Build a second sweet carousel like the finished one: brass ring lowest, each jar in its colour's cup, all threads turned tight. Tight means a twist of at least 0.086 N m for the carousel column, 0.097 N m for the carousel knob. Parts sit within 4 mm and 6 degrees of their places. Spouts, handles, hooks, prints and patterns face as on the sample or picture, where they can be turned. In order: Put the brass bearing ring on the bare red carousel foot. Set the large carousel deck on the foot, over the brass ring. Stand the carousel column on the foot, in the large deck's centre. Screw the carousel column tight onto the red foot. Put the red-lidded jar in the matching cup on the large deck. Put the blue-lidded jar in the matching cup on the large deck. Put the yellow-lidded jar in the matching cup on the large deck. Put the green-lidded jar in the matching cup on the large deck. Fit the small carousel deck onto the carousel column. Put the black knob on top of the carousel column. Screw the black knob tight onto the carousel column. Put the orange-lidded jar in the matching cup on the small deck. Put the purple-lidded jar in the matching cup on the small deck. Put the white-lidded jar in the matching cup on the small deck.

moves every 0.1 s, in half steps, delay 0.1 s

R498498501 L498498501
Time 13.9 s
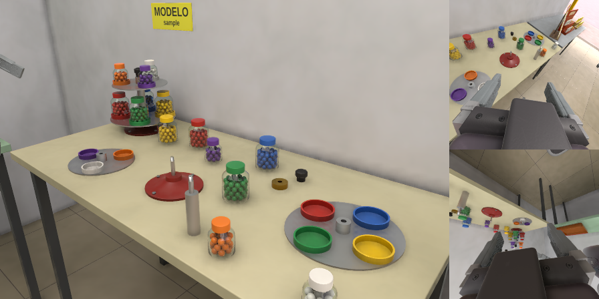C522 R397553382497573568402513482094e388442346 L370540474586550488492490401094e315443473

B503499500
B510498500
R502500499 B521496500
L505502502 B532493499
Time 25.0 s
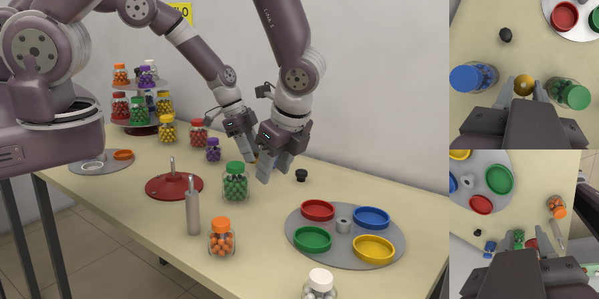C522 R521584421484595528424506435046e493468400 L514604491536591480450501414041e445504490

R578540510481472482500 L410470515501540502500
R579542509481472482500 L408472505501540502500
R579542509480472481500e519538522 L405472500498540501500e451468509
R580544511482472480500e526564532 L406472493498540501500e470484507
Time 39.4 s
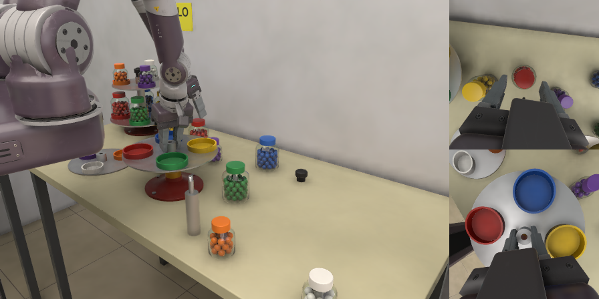C522 R459593486483595526584500554029e456474445 L472593560525594523568500426070e428481519

hold
R500502496500506500500
R502506495500512500500
R502510495500516500500
R502512495500518500500
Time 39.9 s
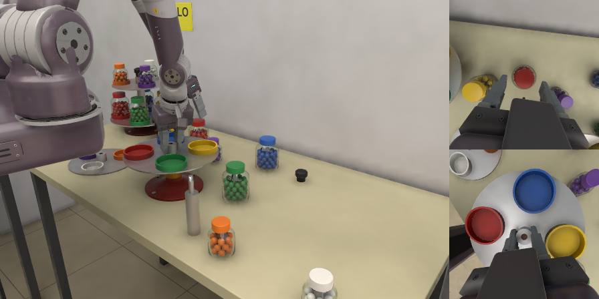C522 R460594486485595527587500549029e456475445 L472593560525594523568500426070e428481519

R502516495500512500500
R500520496500506500500
R499522498
R499520498
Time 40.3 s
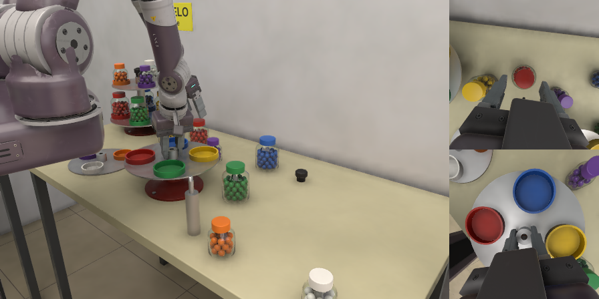C522 R460599485487595528591500542029e456478445 L472593560525594523568500426070e428481519

hold
hold
hold
hold
R499512498
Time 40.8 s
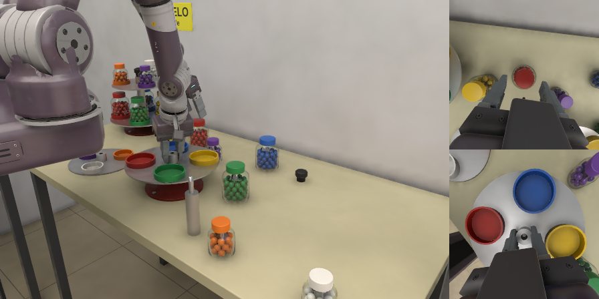C522 R460601485487595528591500542029e456481445 L472593560525594523568500426070e428481519

R499524498
R498526496
R498520496
R498510496
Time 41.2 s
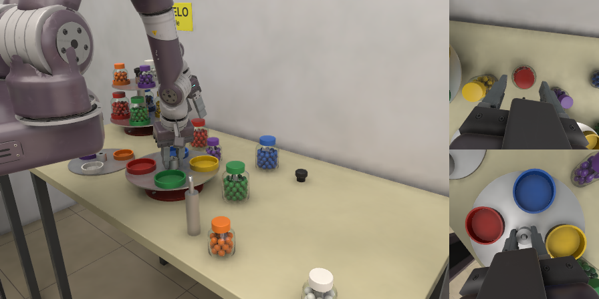C522 R460606485487595528591500542029e456485446 L472593560525594523568500426070e428481519

hold
hold
hold
R499502498500500500518
hold
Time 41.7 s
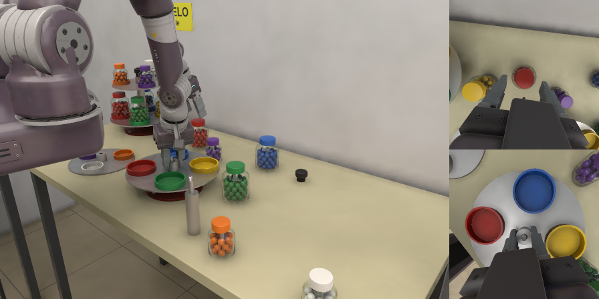C522 R460606485486595528591500542029e456487446 L472593560525594523568500426070e428481519

hold
hold
R500490496
R500478496
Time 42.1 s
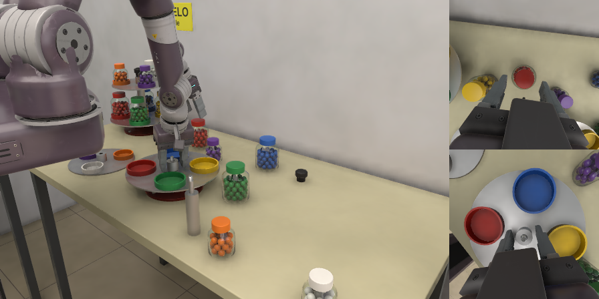C522 R460607485486595528591500542047e456487446 L472593560525594523568500426070e428481519

R502466486499502498500
R508454470496504497500
R515450447494510496500
R522452424489516496500
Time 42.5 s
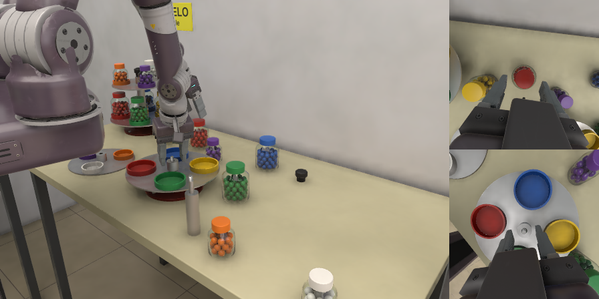C522 R461600482488595527591500541047e456480443 L472593560525594523568500426070e428481519

R528458408485518496500
R529466401482520495500
R530472398482520495500
R530476398482520495500
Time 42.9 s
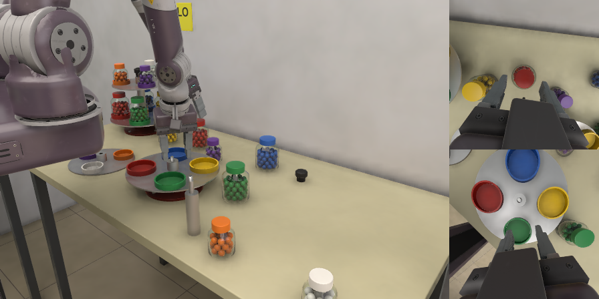C522 R466591465494598520596500529047e458469435 L472593560525594523568500426070e428481520

R529478396483520497500
R529480396481520498500
R527480401481520498500
R522484415484516499500
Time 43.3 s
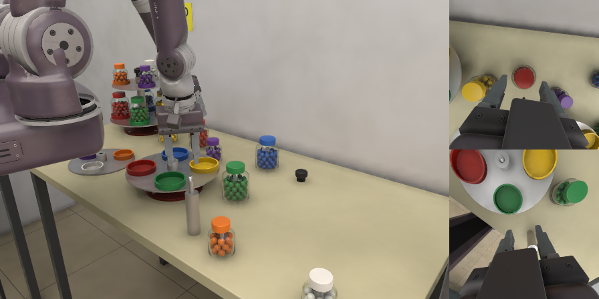C522 R473586445498600510599500515047e463461428 L472593560525594523568500426070e428481520

R516488435488512499500
R509492454490508498500
R504496471493506499500
R502500486 Le506498504
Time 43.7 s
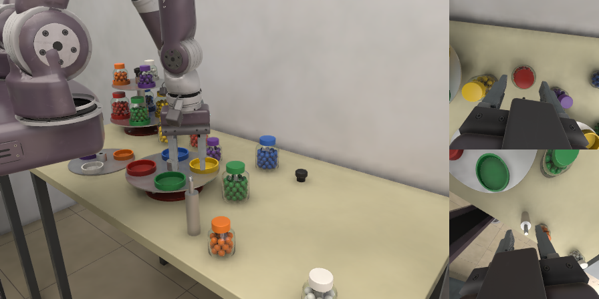C522 R477583431500600502600500506047e469457424 L472593560525594523568500426070e428481520

hold
hold
hold
hold
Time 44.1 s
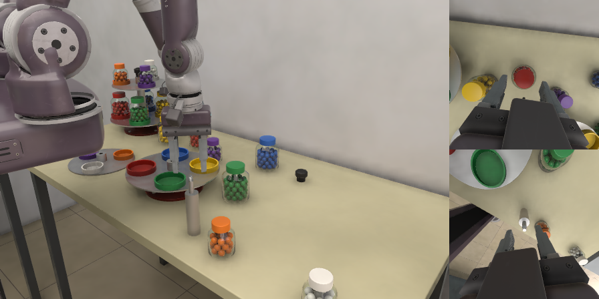C522 R478583430500600500600500505047e470456424 L472593560525594523568500426070e428480520

R496512497500500500504
R498528496
R499550498
R499564498
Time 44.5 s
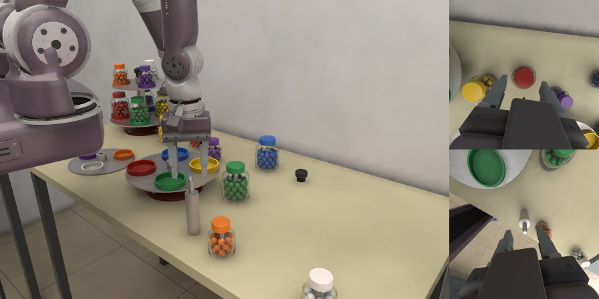C522 R477588429499600500600501505051e470459424 L472593560525594523568500426070e428480520

R499568498
R499562498
R499546498
R498530496
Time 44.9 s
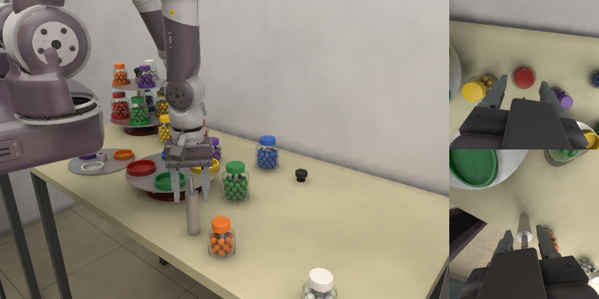C522 R477602429499600499600501505051e471473424 L472593560525594523568500426070e428480520

R498514496
hold
hold
hold
